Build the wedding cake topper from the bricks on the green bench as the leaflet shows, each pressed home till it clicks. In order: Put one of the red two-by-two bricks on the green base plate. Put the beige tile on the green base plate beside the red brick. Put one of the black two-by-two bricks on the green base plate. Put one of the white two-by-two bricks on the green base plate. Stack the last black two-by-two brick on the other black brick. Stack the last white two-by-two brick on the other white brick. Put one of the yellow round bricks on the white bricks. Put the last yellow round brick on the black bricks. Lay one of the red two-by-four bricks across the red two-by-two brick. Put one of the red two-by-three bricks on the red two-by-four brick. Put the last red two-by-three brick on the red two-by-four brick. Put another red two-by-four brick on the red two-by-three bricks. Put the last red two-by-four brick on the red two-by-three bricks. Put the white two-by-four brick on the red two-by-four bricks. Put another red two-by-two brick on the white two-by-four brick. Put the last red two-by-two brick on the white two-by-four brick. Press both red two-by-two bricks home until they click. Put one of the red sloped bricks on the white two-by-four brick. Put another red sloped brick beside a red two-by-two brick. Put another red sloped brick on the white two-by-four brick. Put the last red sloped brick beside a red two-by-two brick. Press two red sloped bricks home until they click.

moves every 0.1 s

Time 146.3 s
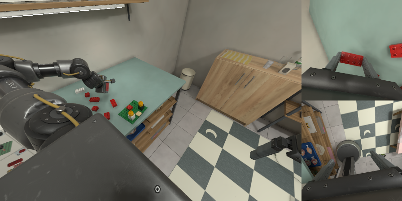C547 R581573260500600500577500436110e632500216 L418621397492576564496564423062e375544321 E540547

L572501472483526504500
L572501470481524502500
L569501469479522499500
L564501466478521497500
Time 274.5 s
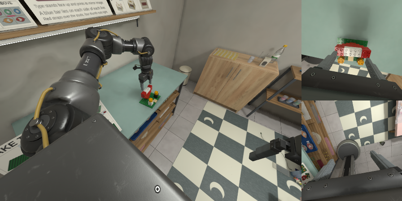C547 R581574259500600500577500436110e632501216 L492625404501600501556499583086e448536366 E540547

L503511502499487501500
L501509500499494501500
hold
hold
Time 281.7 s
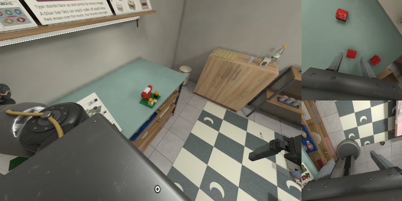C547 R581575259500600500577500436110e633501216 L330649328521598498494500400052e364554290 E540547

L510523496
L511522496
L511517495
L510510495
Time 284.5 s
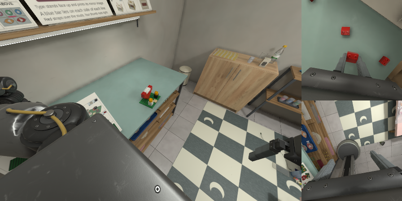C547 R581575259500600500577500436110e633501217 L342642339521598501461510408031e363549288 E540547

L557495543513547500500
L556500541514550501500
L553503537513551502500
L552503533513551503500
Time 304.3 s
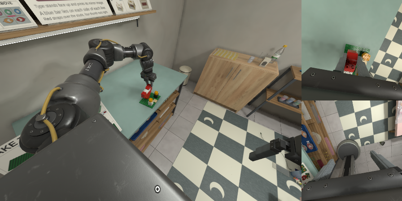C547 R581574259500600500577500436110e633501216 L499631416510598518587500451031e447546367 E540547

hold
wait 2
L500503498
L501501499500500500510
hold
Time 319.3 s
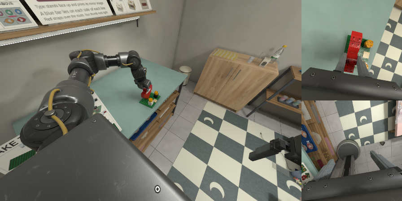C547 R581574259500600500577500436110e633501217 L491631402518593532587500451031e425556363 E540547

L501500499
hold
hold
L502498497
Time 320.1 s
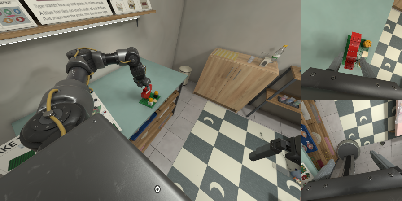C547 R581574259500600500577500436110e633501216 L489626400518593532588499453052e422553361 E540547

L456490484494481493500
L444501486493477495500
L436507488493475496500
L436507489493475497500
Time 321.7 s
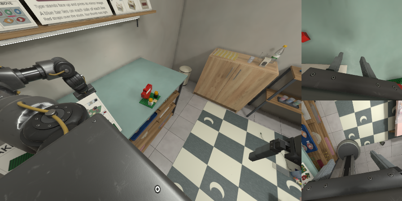C547 R581575259500600500577500436110e633501216 L395633370497598519566488574052e368547306 E540547

L451511456497478502500e489498464
L451511456497478502500e491499466
L452510455496477504500e494500472
L455510455496476505500e496500477
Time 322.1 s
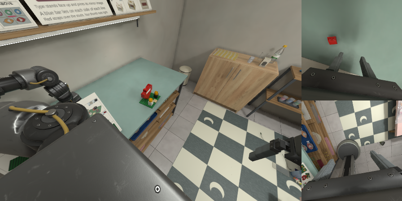C547 R581575259500600500577500436110e633501216 L374638353489599512541493591052e364546290 E540547

L464513460496478506500e498503488
L476515469497483506500e499506497
L489517482497490504500e501509509
Re487493519 L496516492498495502500e501511512
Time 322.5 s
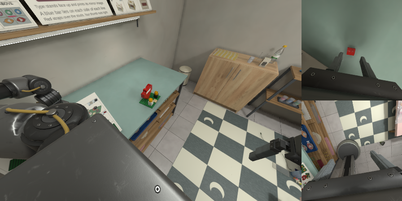C547 R581574259500600500577500436110e633501216 L363643340480598504518499598052e363545284 E540547

L500509499
L501503499
hold
hold
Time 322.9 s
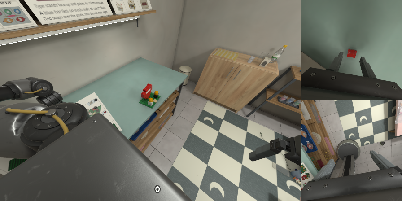C547 R581574259500600500577500436110e633501216 L362646340479598503516500599052e363547284 E540547

hold
hold
L502508500500499500500
L502516501500498500500
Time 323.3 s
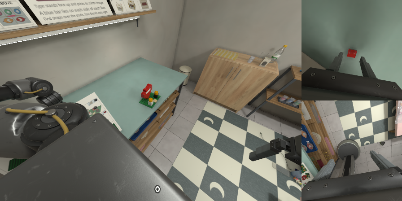C547 R581574259500600500577500436110e633501216 L362646340479598503516500599052e363547285 E540547

L501522501
L500523500
L500519499
L500513499
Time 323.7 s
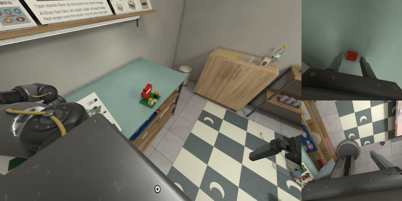C547 R581574259500600500577500436110e633501216 L362655340479598503515500599052e363551288 E540547

L501507499
L502504498
hold
hold
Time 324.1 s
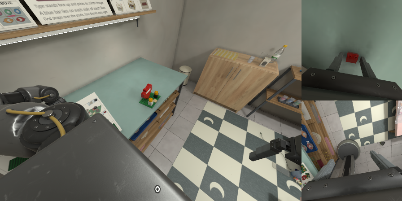C547 R581574259500600500577500436110e633501216 L361657340479598503515500599052e363552288 E540547

hold
L502500499500500500460
L502500499500500500460
L502500499500500500460
L502500499500500500460
L502500499500500500469
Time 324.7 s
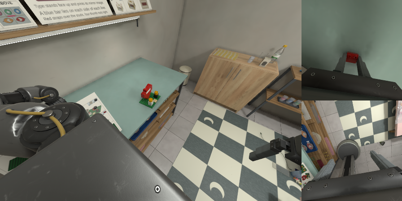C547 R581574259500600500577500436110e633501216 L361657340479598503515500599031e363552288 E540547

hold
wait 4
L502492499e501505505
L504482501499502500500
L508471512497513500500
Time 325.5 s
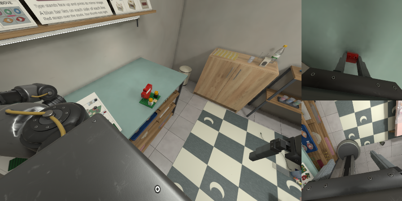C547 R581574259500600500577500436110e633501216 L362653341479598503517501599031e363551287 E540547

L513468524495526501500
L524478538493536500500e510493544
L535494545492540499500e514503554
L546501548493540497500e518508559
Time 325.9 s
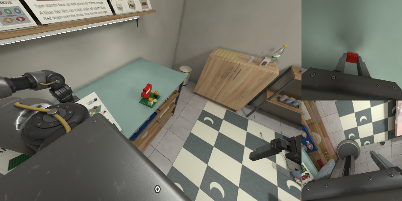C547 R581574259500600500577500436110e633501216 L371645356482598504562508578031e366546299 E540547

L551500544495536497500e519508553
L556497540497533496500e521508549
L558494537498530496500e522508546
L559493534499527497500e524508544
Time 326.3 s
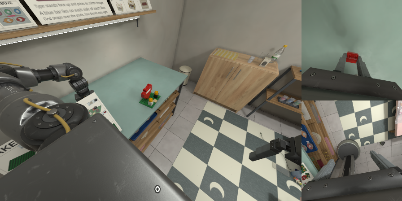C547 R581575259500600500577500436110e633501216 L392644372489599506590507543031e373549317 E540547

L561493532500526497500e524508541
L560493530500524497500
L561491528501522497500
L563489526502521498500
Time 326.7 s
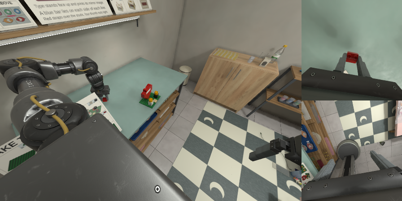C547 R581574259500600500577500436110e633501216 L416641385495599510599504512031e383551331 E540547

L563489523502520498500
L563488521502520498500
L564486519503519498500
L565484514503518498500
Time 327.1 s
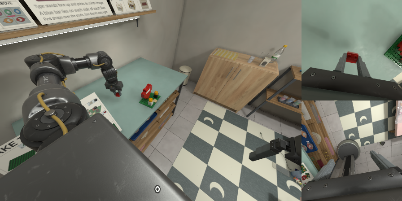C547 R581574259500600500577500436110e633501216 L440636393501599514599501485031e395553344 E540547

L565481511503517498500
L564479506502516499500e532496523
Re488492519 L564477501502515499500e533489521
L564475497502514499500e533481518
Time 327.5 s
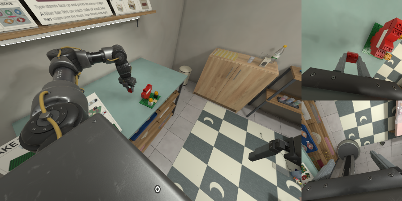C547 R581575259500600500577500436110e633501216 L465628396506598517593501464031e410551355 E540547

L561477494502513498500e532477515
L554483494502511499500e529478512
L544493495501508499500e524488509
L528504497501505499500
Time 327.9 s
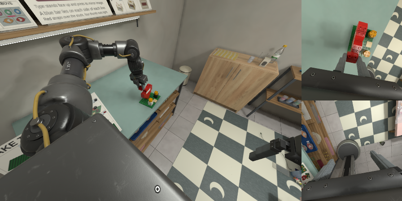C547 R581575259500600500577500436110e632501216 L484622395510598518588500452031e424541362 E540547

L516511498500503499500
L505510499
hold
hold
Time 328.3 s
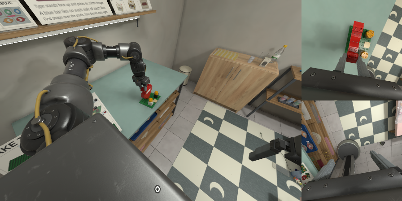C547 R581575259500600500577500436110e633501216 L487625395511598518587500450031e427542362 E540547

hold
L502500498
hold
hold
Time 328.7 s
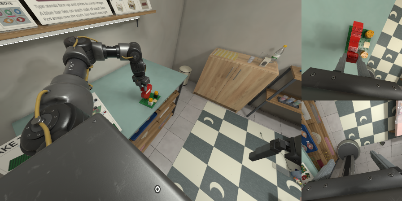C547 R581575259500600500577500436110e633501216 L487624395511598518587500450031e427542363 E540547

hold
hold
hold
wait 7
L501502498
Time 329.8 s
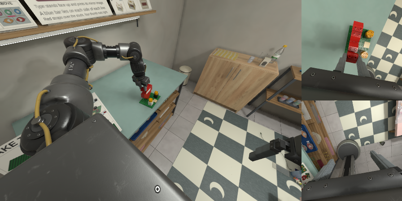C547 R581575259500600500577500436110e633501216 L487625395511598518587500450031e427542363 E540547

L500505498
L500509498
L501512499
L502512499
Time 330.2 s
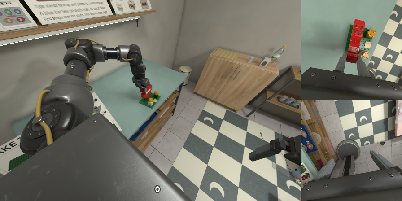C547 R581575259500600500577500436110e633501216 L486628395510598518587500450031e427544363 E540547

L502510499
L502506499
L502504499
L502504499
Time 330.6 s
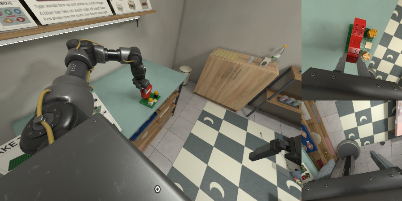C547 R581575259500600500577500436110e633501216 L487630395511598518587500450031e427545363 E540547

L502504499
L501504499
L501504499
L501505500500501501500
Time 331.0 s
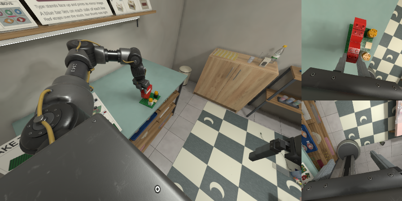C547 R581575259500600500577500436110e633501217 L487631395511598518587500450031e427546363 E540547

hold
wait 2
L501503499
L501501499500500500510
hold
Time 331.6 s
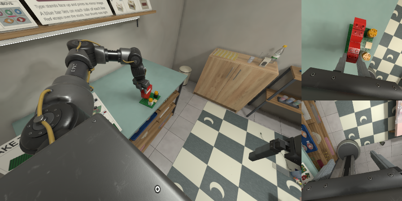C547 R581575259500600500577500436110e633501216 L487631395511598518586500450034e427545363 E540547

hold
hold
L502498497
L501490497
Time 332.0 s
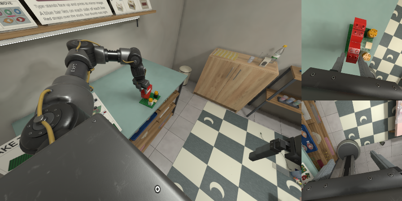C547 R581575259500600500577500436110e633501216 L487631395511598519586500450041e427545363 E540547

L501481498499497500540
L502472501497486499540
L505470503494472498540e503480499
L507479506492460497537e509477500
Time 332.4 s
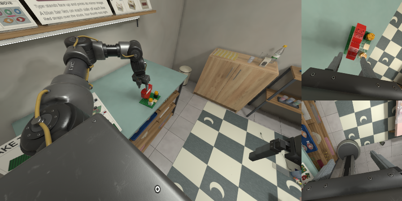C547 R581574259500600500577500436110e633501216 L487621395509598517594497466062e429540363 E540547

L508492509491453497500e515483502
L508502511491450498500e519494504
L508503512491449498500e520501505
L508503511492449499500e520500504
